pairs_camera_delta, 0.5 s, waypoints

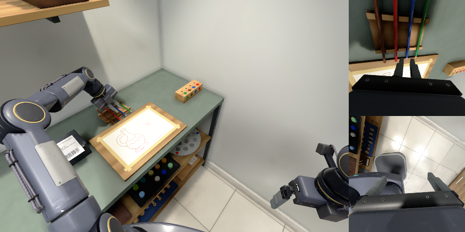R 320 237 417, 0 71 71, 98 14 -14, 110. L -287 -38 827, 36 52 77, 59 -77 24, 16. Base. Camera 628, 0 -71 -71

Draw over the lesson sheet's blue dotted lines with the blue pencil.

R: position x=+0 y=+0 z=+0 rotation rx=+0.1 ry=+0.0 rz=+0.0 | L: position x=+18 y=+25 z=+38 rotation rx=+0.0 ry=+0.1 rz=+0.1 | base forward=+0 left=+0 turn_left=+0.0
